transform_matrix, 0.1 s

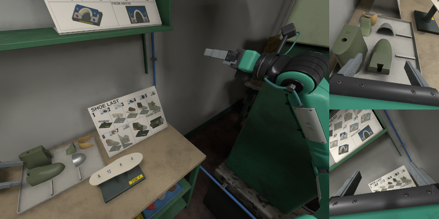R 539 -301 566, 91 40 -7, 34 -86 -39, 110. L 616 533 99, 30 -78 -55, -93 -35 -1, 98. Base. Head -14 37. Camera 139 -20 706, 77 -20 -61, -25 -97 0
right matrix: 0.216 0.342 0.914 0.539 -0.327 -0.857 0.398 -0.301 0.920 -0.385 -0.073 0.566; gripper: 0.110
left matrix: 0.190 -0.935 0.300 0.616 -0.513 -0.355 -0.781 0.533 0.837 -0.006 -0.547 0.099; gripper: 0.098
base: 0.000 0.000 0.000
head: -0.249 0.651

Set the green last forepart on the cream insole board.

right matrix: 0.214 0.344 0.914 0.538 -0.328 -0.856 0.399 -0.301 0.920 -0.386 -0.071 0.566
left matrix: 0.188 -0.935 0.301 0.622 -0.521 -0.355 -0.776 0.532 0.832 -0.011 -0.554 0.088
